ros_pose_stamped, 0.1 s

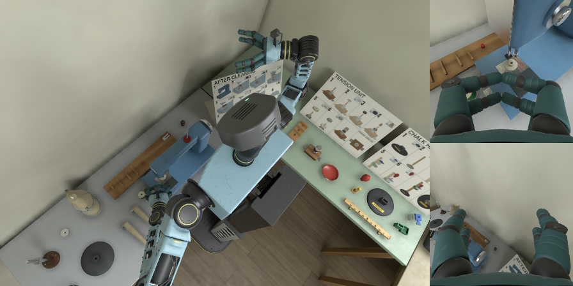R 302 -265 619, 78 56 -28, 61 -79 10, 112, tips 19 -66 131, 19 66 131, -19 66 131, -19 -66 131. L 270 203 97, 63 -45 -63, -58 -81 -1, 0, tips 19 7 109, 19 -6 109, -19 -7 109, -19 7 109. Base. Camera -2 308 1290, 18 -35 -92, -73 -68 12
right_pose: {position: {x: 0.3024, y: -0.2653, z: 0.6192}, orientation: {x: -0.748, y: -0.285, z: -0.579, w: 0.156}}
right_gripper: {position: 0.1117}
right_thumb: {thumb_x: 0.0186, thumb_y: -0.0659, thumb_z: 0.1312}
right_index: {index_x: 0.0186, index_y: 0.0657, index_z: 0.1312}
right_middle: {middle_x: -0.0186, middle_y: 0.0657, middle_z: 0.1312}
right_ring: {ring_x: -0.0186, ring_y: -0.0657, ring_z: 0.1312}
left_pose: {position: {x: 0.2701, y: 0.2026, z: 0.0970}, orientation: {x: 0.860, y: -0.279, z: 0.408, w: 0.128}}
left_gripper: {position: 0.0000}
left_thumb: {thumb_x: 0.0186, thumb_y: 0.0069, thumb_z: 0.1085}
left_index: {index_x: 0.0186, index_y: -0.0063, index_z: 0.1087}
left_middle: {middle_x: -0.0186, middle_y: -0.0070, middle_z: 0.1090}
left_ring: {ring_x: -0.0186, ring_y: 0.0072, ring_z: 0.1091}
base: {forward: 0.0000, left: 0.0000, turn_left: 0.000}

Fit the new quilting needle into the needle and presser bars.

right_pose: {position: {x: 0.3033, y: -0.2652, z: 0.6191}, orientation: {x: -0.748, y: -0.285, z: -0.579, w: 0.156}}
left_pose: {position: {x: 0.2603, y: 0.1850, z: 0.0992}, orientation: {x: 0.869, y: -0.207, z: 0.438, w: 0.103}}
left_thumb: {thumb_x: 0.0186, thumb_y: 0.0064, thumb_z: 0.1084}
left_index: {index_x: 0.0186, index_y: -0.0049, index_z: 0.1075}
left_middle: {middle_x: -0.0186, middle_y: -0.0056, middle_z: 0.1080}
left_ring: {ring_x: -0.0186, ring_y: 0.0058, ring_z: 0.1081}
